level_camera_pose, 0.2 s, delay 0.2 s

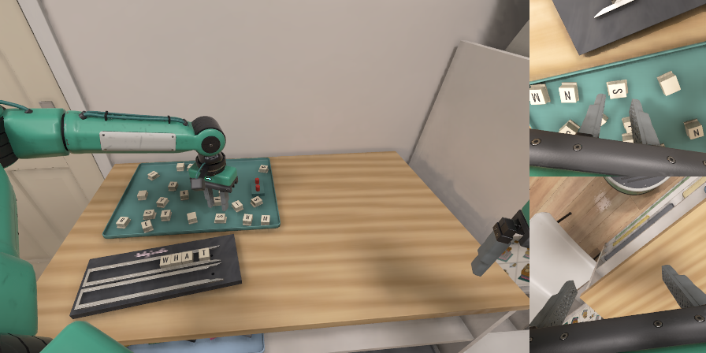R 361 324 186, 0 100 0, -91 0 42, 110. L -128 486 506, 0 100 0, -95 0 32, 32. Base. Head 25 38. Camera 555, 0 61 79, 100 0 0
R590581297500600500409500542110 L468621377500600500405500532032 B500500500 E500500

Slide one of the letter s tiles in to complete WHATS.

L468621376500600500400500500032 E499500
